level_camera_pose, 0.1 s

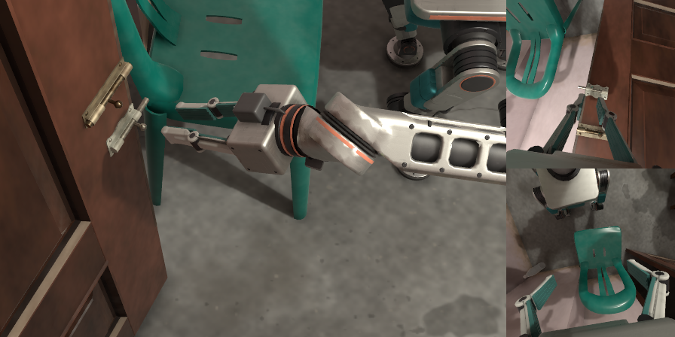R 67 753 1030, 0 100 0, -1 0 -100, 144. L -72 924 557, -77 53 36, -43 0 -90, 29. Camera 1686, 2 88 47, 100 -2 0
R517688508500600500499500400144 L482731389423553536457500410029

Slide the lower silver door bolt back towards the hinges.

L475737392423553536457500410029
